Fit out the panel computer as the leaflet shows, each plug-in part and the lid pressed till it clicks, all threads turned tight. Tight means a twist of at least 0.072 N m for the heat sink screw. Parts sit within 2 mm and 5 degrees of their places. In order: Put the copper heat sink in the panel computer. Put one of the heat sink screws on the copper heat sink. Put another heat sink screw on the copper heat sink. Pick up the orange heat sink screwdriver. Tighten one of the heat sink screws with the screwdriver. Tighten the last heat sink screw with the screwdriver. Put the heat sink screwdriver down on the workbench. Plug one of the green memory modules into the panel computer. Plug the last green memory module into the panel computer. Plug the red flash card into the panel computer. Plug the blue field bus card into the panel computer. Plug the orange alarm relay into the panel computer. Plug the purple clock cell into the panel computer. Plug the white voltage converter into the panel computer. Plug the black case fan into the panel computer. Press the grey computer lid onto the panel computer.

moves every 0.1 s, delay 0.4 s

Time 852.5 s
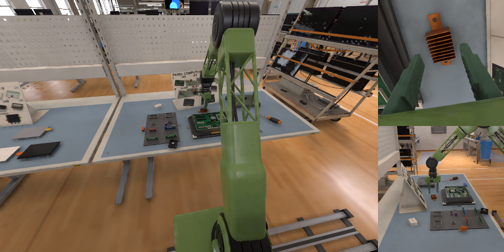C542 R527647471500600500469500595053e532511381

R502523500500501500500
R501525500
R500519500
R500510500
hold
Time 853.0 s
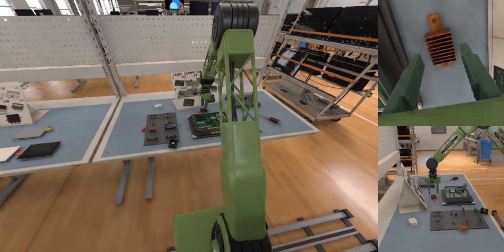C542 R527651471500600500469500595053e532511383

R500500500
R500500500500500500460
R500500500500500500460
R500500500500500500460
R500500500500500500460
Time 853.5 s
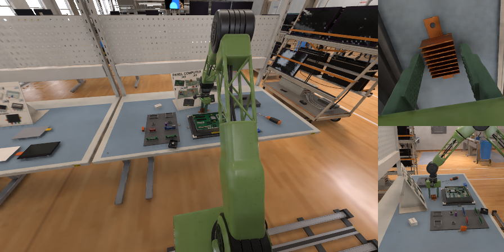C542 R528657471500600500470500595053e532515387

hold
hold
hold
hold
R500486500
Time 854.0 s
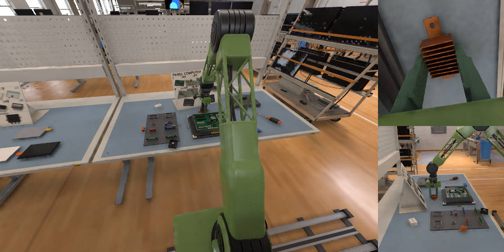C542 R528657471500600500470500595039e532515386

R500473499500499500500
R502464493500496500500
R505466487500491500500
R508473478500481500500
R510481472500471500500
R511489470500465499500
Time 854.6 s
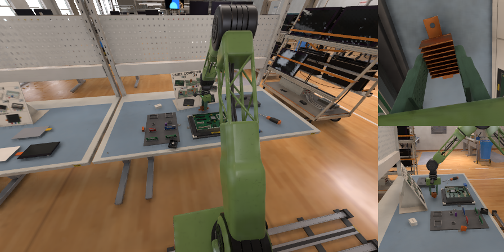C542 R528650470500600500468500595039e532512384

R511491470500463499500
R510493471499462500500
R510494471499461500500
R511496471499461500500
R511496469500462500500
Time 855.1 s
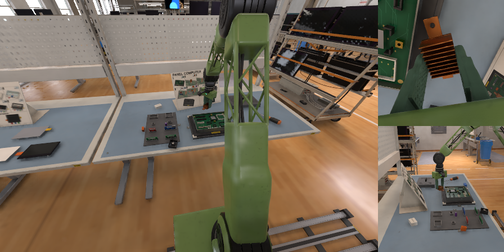C542 R532639457500600501429500570039e535501370

R512497469500466500500
R511499471500472500500
R507507480499483499500
R503512490499492499500
R501509496
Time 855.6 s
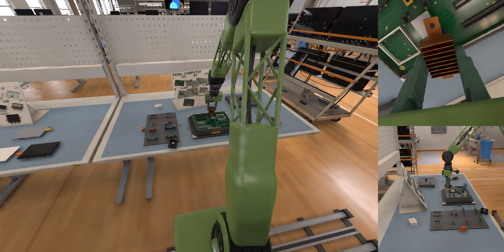C542 R538637441500600501400500506039e538493359

hold
hold
hold
R498503500
R497507500
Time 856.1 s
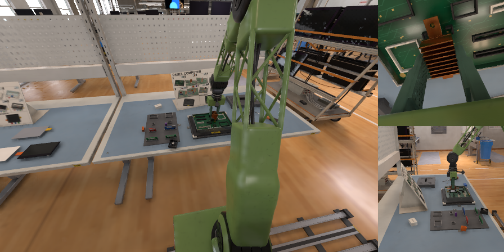C542 R541640433501600500401500483039e540491356

R497509500
R499508500500500501500
R500506500
R500505500
R500503500
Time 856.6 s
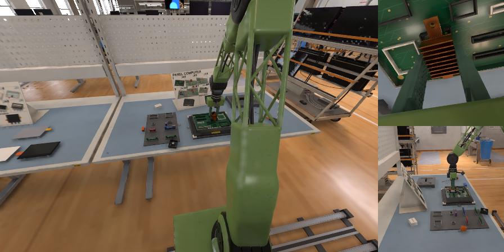C542 R540642433501600500401501484039e539492357

R500503500
R500504500
hold
hold
R500497500
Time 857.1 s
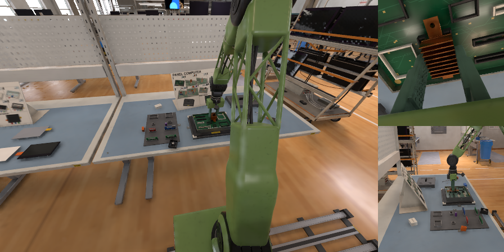C542 R540645433499600500401499484039e539493359

R500491500
R500487500
R500488500
hold
R500497500
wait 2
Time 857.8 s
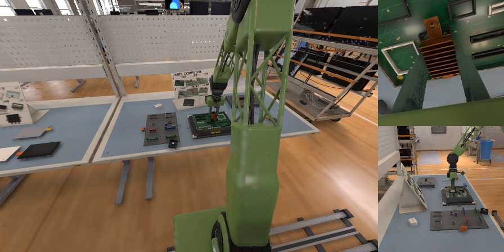C542 R540641433500600500401500484039e539492357

R501503500
R502507501
R502509501
R501508500
R500507499
R500505500
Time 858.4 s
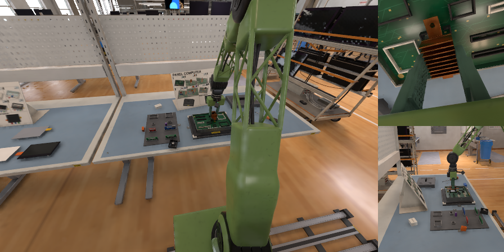C542 R540641433500600500401500484039e539492356

R500503500
R500502500
hold
R500501500
hold
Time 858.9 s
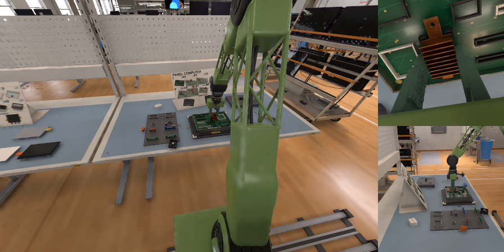C542 R541645434500600500401500484039e540493359

hold
R500500500
R500500500500500500510
hold
hold
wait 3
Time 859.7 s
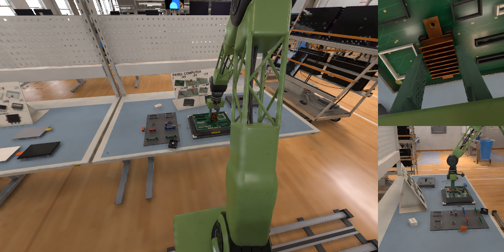C542 R541645434500600500401500484046e540494359

R500489500
R500477500
R500472499
R500476500
R500485500
R500494500
hold
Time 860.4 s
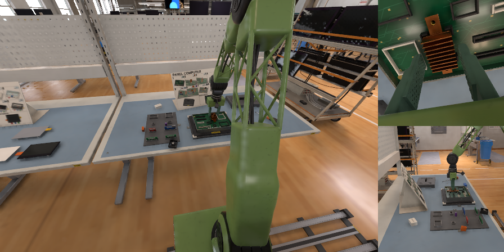C542 R541641434500600500401500484049e540492356

hold
B500500499
B500501493
B500504480
B500507465
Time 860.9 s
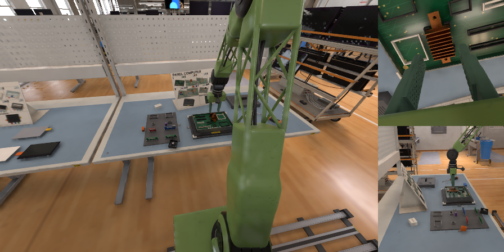C542 R541634434500600500401500484049e540489352

B500510452
B499512441
B498513433
B498514428
B498514427
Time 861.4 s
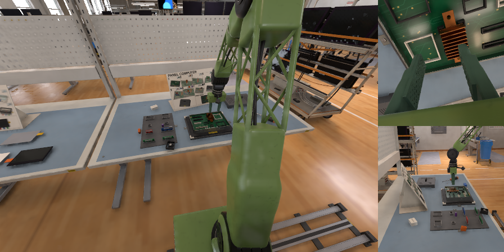C542 R541634433500600500401500484049e540489352

B497513428
B496511433
B496510440
B497508450
B497506463
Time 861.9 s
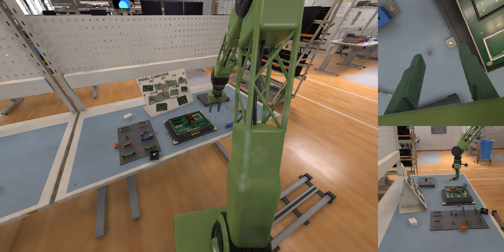C542 R541634434500600500401500484049e540489352

B498503477
hold
hold
hold
hold
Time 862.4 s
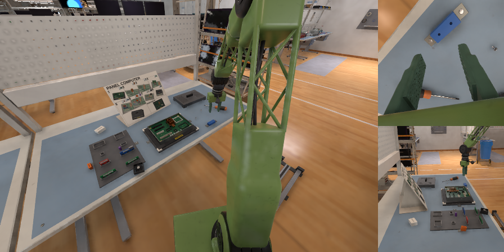C542 R540634434500600500401500484049e540489352

hold
R490504503500499500471
R478508507500497500500
R466512510500493500500
R459514512500491500500
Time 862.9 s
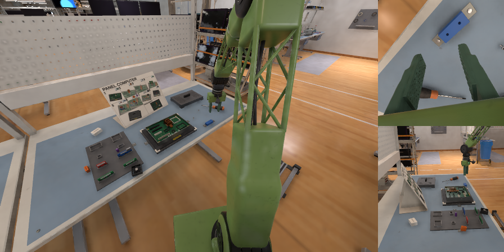C542 R541634434500600500401500484049e540489352

R452517515500489500500
R449519515500488500500
R454518514500489500500
R462517511500492500500
R476516508501496501500
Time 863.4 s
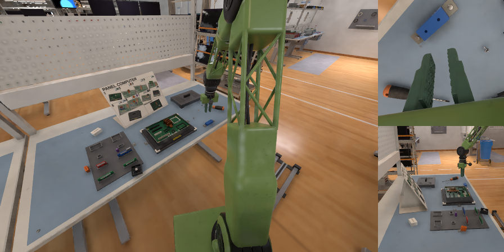C542 R528638438500600500403500475020e533492357

R488514504501498501500
R496508501
hold
hold
hold
